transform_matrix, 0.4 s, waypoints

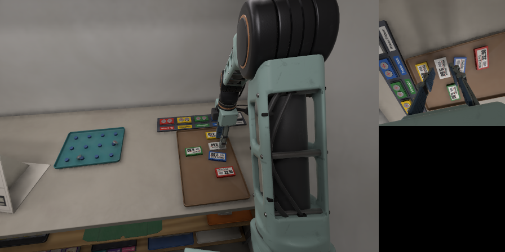R 519 62 59, 1 0 -100, -97 -23 -1, 45. Base. Camera 1 144 638, 71 7 -70, 10 -99 0
matrix: 0.228 -0.974 0.005 0.519 -0.974 -0.228 0.000 0.062 0.002 -0.005 -1.000 0.059; gripper: 0.045
base: 0.000 0.000 0.000

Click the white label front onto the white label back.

matrix: 0.230 -0.973 -0.002 0.520 -0.973 -0.230 0.003 0.063 -0.003 0.001 -1.000 0.029
